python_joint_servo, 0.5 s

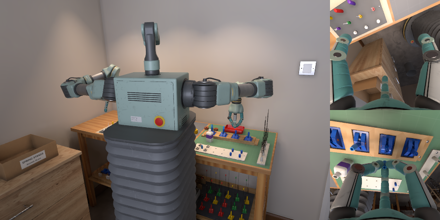R joints 85 41 -98 77 -119 93 -52, 574 -301 908, 0 0 -100, -50 -87 0, 5, tips 0 -12 145, 9 5 145, -8 4 146. L joints 65 79 -53 116 -136 130 -102, 374 439 1038, 0 0 -100, 0 -100 0, 142, tips 0 82 147, 71 -41 147, -71 -41 147. Torso joints 409. Base. Camera -825 -401 1446, 88 37 -30, 37 -93 -5
right.servo_j([1.488, 0.724, -1.714, 1.339, -2.072, 1.627, -0.914])
right.gripper.move(0.005)
right.move_thumb(0.000, -0.012, 0.145)
right.move_index(0.009, 0.005, 0.145)
right.move_middle(-0.008, 0.004, 0.146)
left.servo_j([1.136, 1.379, -0.919, 2.020, -2.369, 2.271, -1.775])
left.gripper.move(0.142)
left.move_thumb(0.000, 0.082, 0.147)
left.move_index(0.071, -0.041, 0.147)
left.move_middle(-0.071, -0.041, 0.147)
torso.move(0.409)
base.move(0.000, 0.000, 0.000)

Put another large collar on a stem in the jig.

right.servo_j([1.466, 0.665, -1.713, 1.196, -2.053, 1.602, -0.986])
right.gripper.move(0.000)
right.move_thumb(0.000, 0.000, 0.139)
right.move_index(-0.006, -0.004, 0.135)
right.move_middle(0.008, -0.005, 0.135)
left.servo_j([1.136, 1.379, -0.918, 2.021, -2.368, 2.270, -1.775])
